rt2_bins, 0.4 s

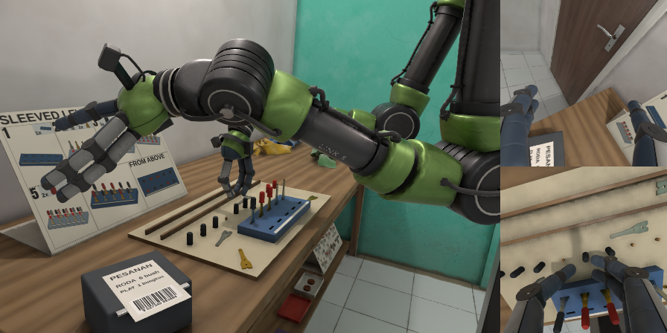R 516 29 73, 0 -1 -100, -14 -99 1, 21, tips 0 -20 146, 12 18 147, -12 18 147. L 509 474 261, 65 57 -50, 75 -58 32, 126, tips 0 75 145, 12 -74 147, -12 -74 147. Base. Camera 109 739 364, 44 -86 -27, -88 -47 4

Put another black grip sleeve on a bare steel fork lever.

0 128 127 111 129 127 128 213 128 128 128 128 128 128 128 128 128 128 128 128 128 128 128 0 128 128 128 128 128 128 128 128 128 128 128 128
